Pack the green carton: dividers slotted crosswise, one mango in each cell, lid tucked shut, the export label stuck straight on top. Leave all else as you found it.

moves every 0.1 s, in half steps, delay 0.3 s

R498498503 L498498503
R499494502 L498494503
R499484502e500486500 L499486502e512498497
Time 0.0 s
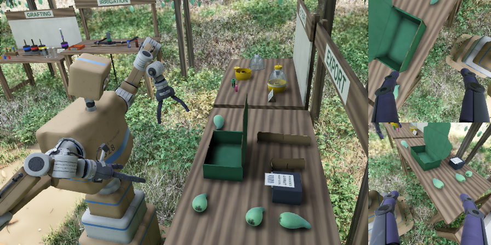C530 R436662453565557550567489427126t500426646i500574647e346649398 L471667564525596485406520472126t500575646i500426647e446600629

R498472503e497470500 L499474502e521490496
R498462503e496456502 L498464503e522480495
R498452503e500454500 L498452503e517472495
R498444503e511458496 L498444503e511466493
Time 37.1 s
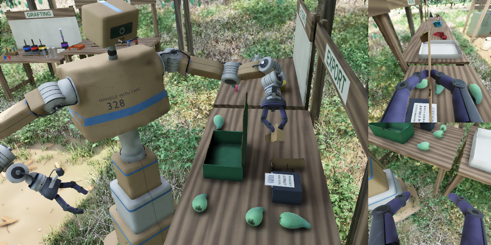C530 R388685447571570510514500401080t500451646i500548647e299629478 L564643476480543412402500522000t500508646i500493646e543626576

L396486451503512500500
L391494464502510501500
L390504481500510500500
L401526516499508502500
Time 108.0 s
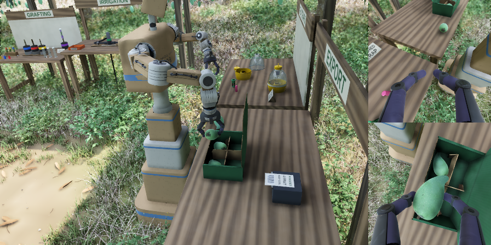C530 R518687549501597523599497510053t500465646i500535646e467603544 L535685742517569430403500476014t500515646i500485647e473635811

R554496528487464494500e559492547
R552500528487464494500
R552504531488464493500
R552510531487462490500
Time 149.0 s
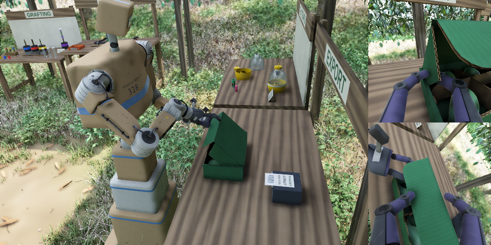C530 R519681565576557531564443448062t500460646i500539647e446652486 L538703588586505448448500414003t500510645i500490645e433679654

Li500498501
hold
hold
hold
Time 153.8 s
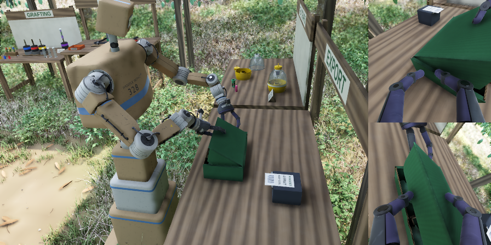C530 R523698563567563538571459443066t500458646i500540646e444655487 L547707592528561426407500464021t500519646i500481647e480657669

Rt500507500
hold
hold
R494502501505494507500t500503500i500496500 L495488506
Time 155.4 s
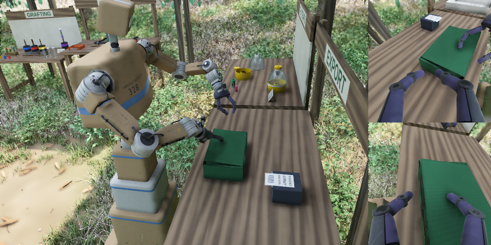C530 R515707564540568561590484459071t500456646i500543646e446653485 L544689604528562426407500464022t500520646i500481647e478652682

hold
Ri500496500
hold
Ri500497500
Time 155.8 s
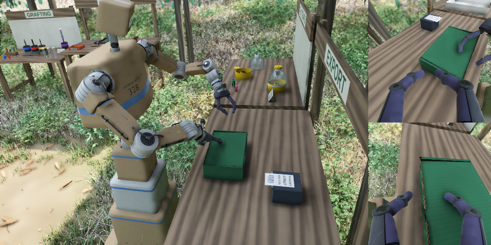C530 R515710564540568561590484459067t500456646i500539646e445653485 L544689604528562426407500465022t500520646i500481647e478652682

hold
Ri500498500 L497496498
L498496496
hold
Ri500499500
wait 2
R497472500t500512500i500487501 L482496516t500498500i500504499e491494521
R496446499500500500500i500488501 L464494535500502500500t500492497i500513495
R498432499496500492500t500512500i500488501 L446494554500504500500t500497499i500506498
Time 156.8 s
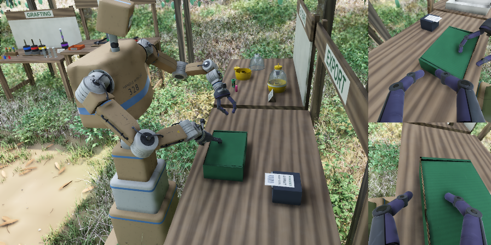C530 R515710564540568561590484459067t500456646i500540646e445653485 L544689604528562426407500465022t500520646i500481647e478652682

R498438496491498485500t500512500i500495500 L436492567500504500500t500492497i500512495
R501450483485498478500t500504500i500495500 L430492572502506501500t500501501i500499501
R506458469482498471500t500504500i500496500 L428490571504506501500t500496499i500505499
R510464452481500467500t500502500i500495499 L427488572506508502500t500504503i500491504
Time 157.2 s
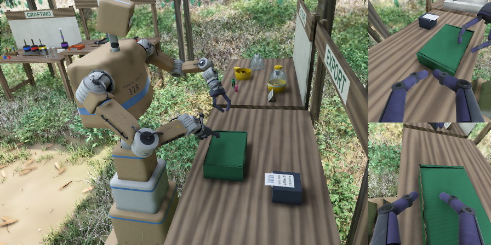C530 R515699564543568559589478460040t500471646i500527647e446650482 L535689614527562426406500466007t500514644i500490644e470650693

R512470440479500465500t500511497i500485495 L428486568506508502500t500504502
R514474424476502466500t500502499i500496499e471488454 L426488571506508502500
R517480414478504467500t500508498i500488497e463488450 L424490570506508502500
R518486407478506467500t500496502i500507503 L428490565506508502500e439452541
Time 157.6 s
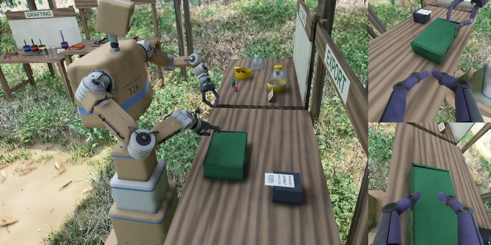C530 R518691555557565550582454466027t500477645i500520645e443648475 L521687629523565427405500470011t500515646i500487646e458643707

R517494401478508467500t500497502 L430492562506506502500
R515500397478510467500 L442494551505504504500
R515504394478512467500 L454496538503504502500
R512506395478512467500 L475498518
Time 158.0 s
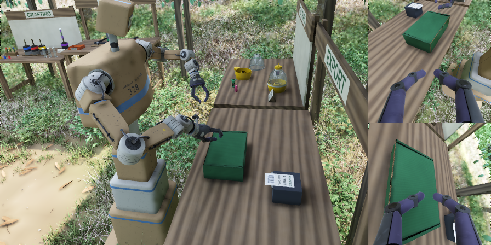C530 R522688536573557537567431472024t500478646i500519646e434647465 L506685643519568429403501475016t500517646i500484647e444633717

R512510392478514467500 L489498507
R511512393478516467500e459512490
R510512398479516465500e470516499
R508512399479516465500
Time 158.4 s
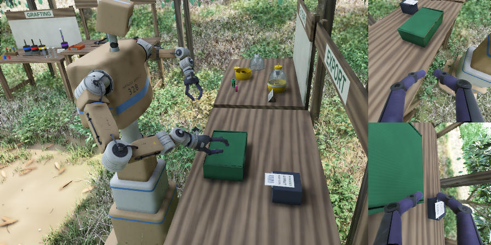C530 R526690514587544523548415480029t500477646i500523647e422649460 L500685648517569430403500477016t500517646i500484647e438633717

R505514404482516468500 L497498500
R504512421486514473500
R503510441489512478500
R502504468
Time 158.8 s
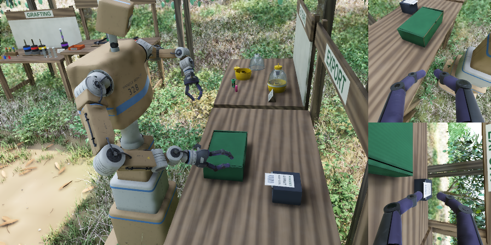C530 R528692493597525508526404489029t500477646i500523647e417652460 L500685648517569430403500477016t500517646i500484647e438633717

R499498489
hold
hold
B501499501
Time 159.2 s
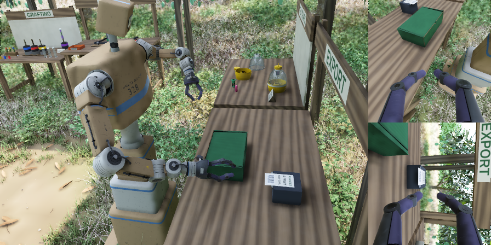C530 R529694485599516502516402493029t500477646i500523647e416655463 L500685648517569430403500477016t500517646i500484647e438633717

B505494511
B512485528
B519476545
B523471552
B522473549
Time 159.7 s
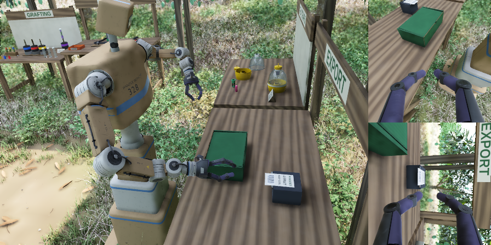C530 R532694486599516504516402493029t500477646i500523647e422655460 L499685649518569430403500474016t500517646i500484647e435633715

B516480536
R495494506498500499500 B508490518
hold
hold
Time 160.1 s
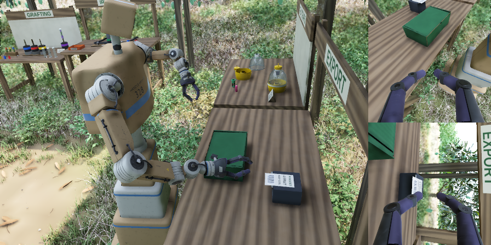C530 R551694490597516518517402495029t500477646i500523647e444655450 L496685647528569434408500461016t500517646i500484647e423633705

hold
hold
hold
hold
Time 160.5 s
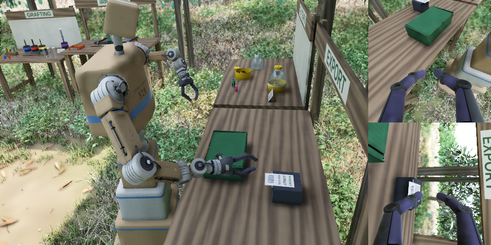C530 R552694492597516519517401496029t500477646i500523647e445655450 L495685648529569434408500460016t500517646i500484647e422633705

hold
hold
hold
hold
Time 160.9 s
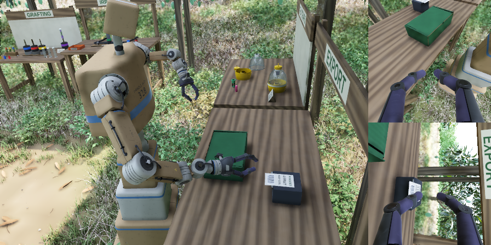C530 R553694492597516519517402496029t500477646i500523647e445655450 L496685647529569434408500460016t500517646i500484647e422633705

R505518497
R514542496
R519562495
R523566493
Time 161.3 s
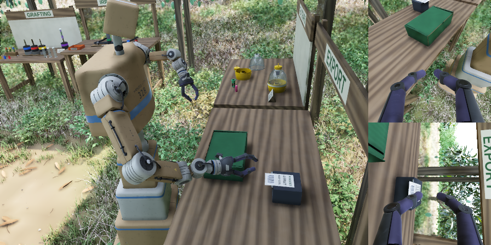C530 R553695492597516519517401496029t500477646i500523647e445656451 L495685647529569434408500460016t500517646i500484647e422633705

R530558491
R536540490
R538522487
R536508487
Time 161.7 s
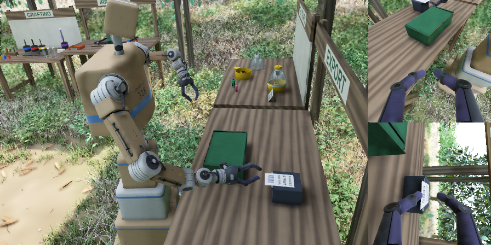C530 R558708491597515520516401496029t500477646i500523647e450662462 L495685647529569434408500460016t500517646i500484647e422633705

R522500492
hold
hold
hold
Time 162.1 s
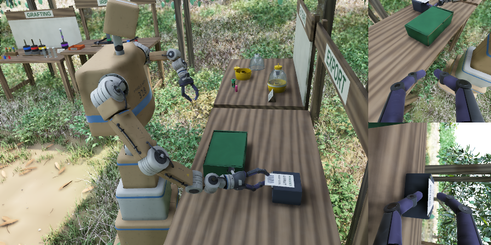C530 R566712489597515520517401496029t500477646i500523647e456663471 L496685647529569434408500460016t500517646i500484647e422633705

hold
hold
R500498497
hold
R500496497
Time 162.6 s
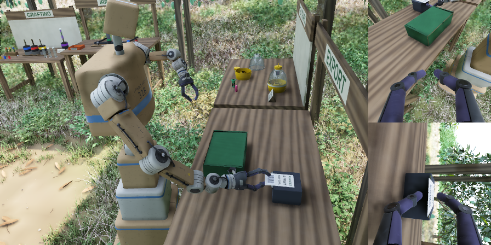C530 R566712489597516519517402496029t500477646i500523647e456663471 L495685647529569434408500460016t500517646i500484647e422633705

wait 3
Rt500505500i500495500
hold
Rt500505500i500494500
Rt500505500i500494500
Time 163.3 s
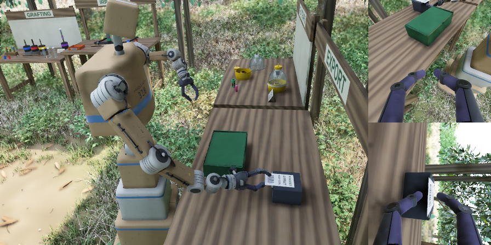C530 R566712489597516519517402496029t500477646i500523647e456663471 L495685647529569434408500460016t500517646i500484647e422633705

Rt500505500i500494500
Rt500505500i500494500
Rt500505500i500494500
Rt500505500i500494500
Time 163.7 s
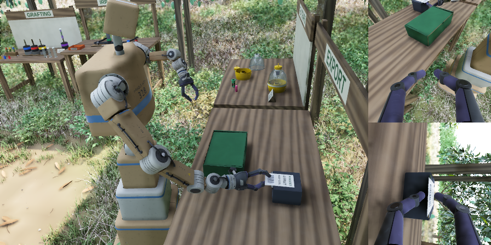C530 R566712489597516519517402496015t500484646i500516647e456663471 L495685647529569434408500460016t500517646i500484647e422633705

Rt500505500i500494500
Rt500505500i500494500
Rt500502500i500497499
Rt500504498i500493496
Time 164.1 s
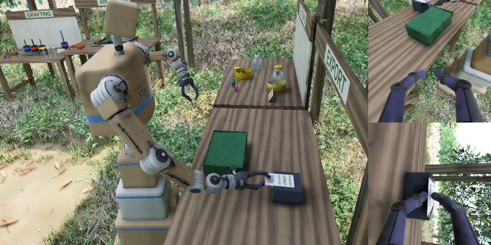C530 R566712489597516519517402496002t500490646i500509647e456663471 L495685647529569434408500460016t500517646i500484647e422633705

Rt500507496i500488494
Rt500508495i500487493
Rt500508496i500487494
hold
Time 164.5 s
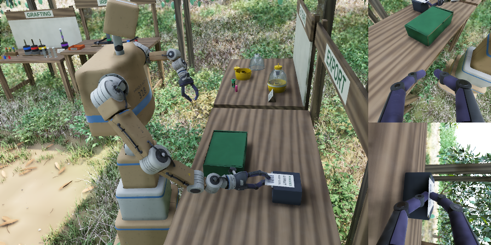C530 R566712489597516519517401496000t500493646i500506646e456663471 L495685647529569434408500460016t500517646i500484647e422633705

R496494499 L499496494
R490478500 L513498477
R486458502 L529500457500502497500
R480446502 L544502435499504494500
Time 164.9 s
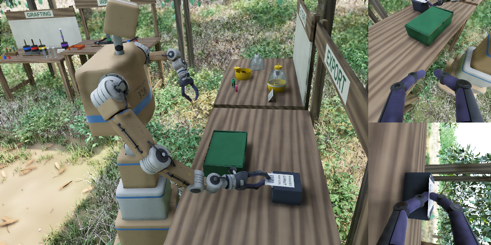C530 R566711489597516519517401496000t500493645i500506646e456663471 L496685647529569434408500460016t500517646i500484647e422633705

R481442505e487474446 L555504421499506494500e584524485
R474446526e490478458 L562506416498506496500
R467452551502498501500 L565506411498506496500
R456460575 L562504409499506494500
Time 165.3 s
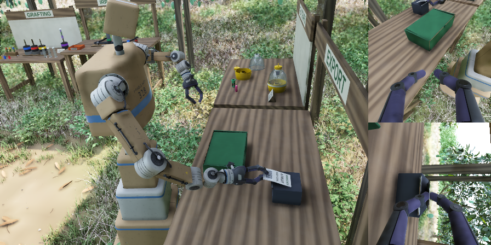C530 R563702489597516519517402496000t500493646i500505646e452659460 L504687635529568433407502462016t500517646i500484647e434634704

R449464590502498501500 L561502408501506496500
R444468599 L561504408500506497500
R443470600503498500500 L561504408500506497500
R446476600e500528538 L559502409501504496500
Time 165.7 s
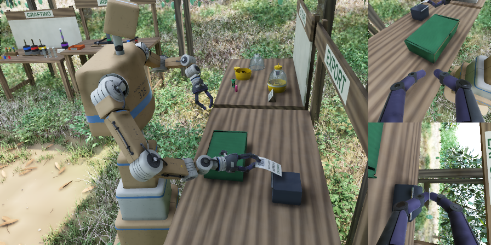C530 R555694503596517520519402496000t500493646i500505646e449658456 L518688617527567431406504466016t500517646i500484647e453647693

R445478602502498501500e503530551 L558500408502504497500
R445486604e501534562 L558498405504504498500
R445494604500500503500 L556494404505504497500
R443500600500502503500 L552492406505502497500
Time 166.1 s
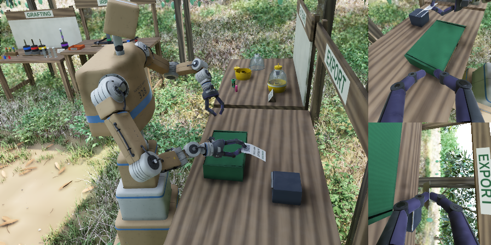C530 R544689524596518521520402495000t500493646i500505646e448664463 L531689599525567430405505470016t500517646i500484647e469652677

R440502595502504504500 L547490409507502498500
R446504574500504503500 L539490426507500498500
R455502556500504503500 L529492444505500497500
R478500528 L512494472
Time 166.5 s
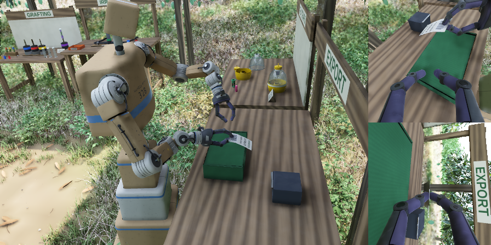C530 R533689544596521520522403494000t500493646i500505646e445672480 L542689580524569432404507474016t500517646i500484647e483649659

R491498511
L498496499
hold
R497500500 L498500496
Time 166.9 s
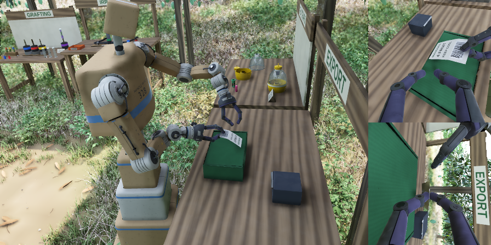C530 R527690552596522519523403494000t500493646i500505646e442675488 L546688572525570433404509474016t500517646i500484647e487646651

R498514503502500507500 L498508480501500498500
R498530506503500515500e509496502 L496518461502500497500
R494536508505500522500 L495530439502500494500
R488532506507500526500 L495536427502498491500
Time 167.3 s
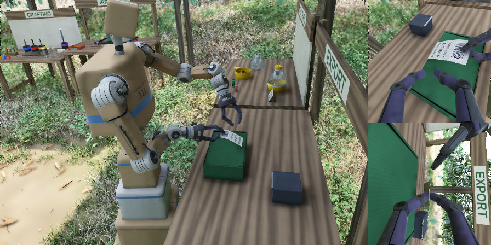C530 R527691552595523519525403493000t500493646i500505646e442675489 L546689571525570433404510474016t500517646i500484647e487647650

R481526505509500530500 L492542430502498491500
R478522505509500530500 L490542438
R481516505506500525500 L492540458
R486512504503498518500t500509496i500489495 L491538473
